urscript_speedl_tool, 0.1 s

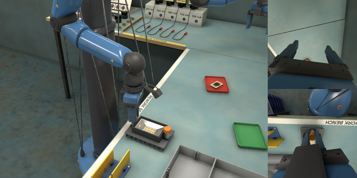R -1 644 751, 0 100 0, 26 0 97, 23. L 620 508 1263, 5 100 0, 65 -4 -76, 94. Base. Camera 712, 0 57 82, 100 0 0

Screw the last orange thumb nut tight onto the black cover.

speedl(in_tool([0.006, -0.003, 0.000, -0.01, 0.00, 0.12]), a=5) # right
rq_move(162) # right
speedl(in_tool([0.000, 0.000, 0.000, 0.00, 0.00, 0.00]), a=5) # left
rq_move(0) # left
set_base([0.000, 0.000, 0.00])
